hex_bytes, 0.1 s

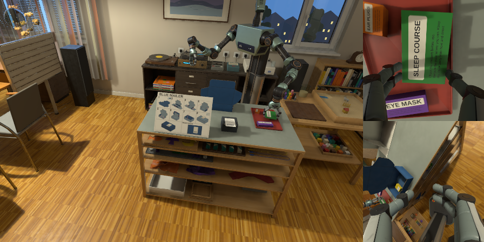R 144 659 2090, 10 85 -51, -44 50 75, 38, tips 0 -28 145, 12 27 146, -12 27 147. L 793 908 1539, 3 99 10, 96 0 -29, 85, tips 0 53 146, 12 -49 147, -12 -49 147. Base. Camera 1754, 2 54 84, 100 -3 0

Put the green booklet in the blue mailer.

8037FE804800800800B3A8008008008008008008008008008D978A7D681680071C71F8007E27F480080E7F580080F7F4800800800
